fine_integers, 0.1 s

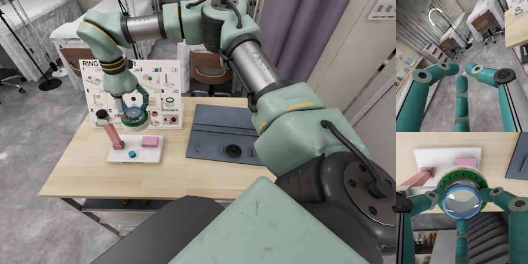R 559 -165 1027, -1 -3 -100, -95 -31 2, 53, tips 0 -34 146, 30 17 146, -30 17 147. L 256 476 1121, 96 -27 -10, -28 -94 -18, 12, tips 0 14 147, 12 -7 146, -13 -7 146. Base. Head -40 49. Camera 84 -49 1422, 50 -42 -75, -64 -77 0
55949,-16467,102688,25240,-18275,126,5284,0,-3432,14597,2965,1747,14630,-2987,1730,14653,25585,47551,112123,22251,-5158,20719,1225,0,1419,14666,1173,-707,14646,-1256,-723,14638,0,0,0,-6974,8512

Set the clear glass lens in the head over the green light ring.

55937,-16526,102209,25250,-18276,128,3796,0,-2735,14415,1890,1223,14331,-2003,1189,14315,25578,47551,112121,22252,-5158,20718,1247,0,1394,14712,1178,-719,14642,-1237,-701,14626,-5,-5,2,-6974,8512
